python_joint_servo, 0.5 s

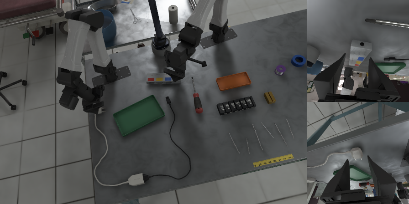R joints -41 -10 133 65 69 -116, 226 -411 35, 14 35 -93, -96 28 -4, 53. L joints 57 5 120 35 64 -51, 209 -5 39, -20 -50 -85, 92 -38 1, 66. Camera 859 -240 1015, -49 8 -87, 34 93 -11
right.servo_j([-0.708, -0.177, 2.320, 1.133, 1.209, -2.032])
right.gripper.move(0.053)
left.servo_j([0.987, 0.094, 2.088, 0.614, 1.115, -0.898])
left.gripper.move(0.066)

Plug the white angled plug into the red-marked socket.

right.servo_j([-0.715, -0.133, 2.374, 1.050, 1.193, -2.042])
left.servo_j([0.978, 0.129, 2.142, 0.545, 1.118, -0.927])
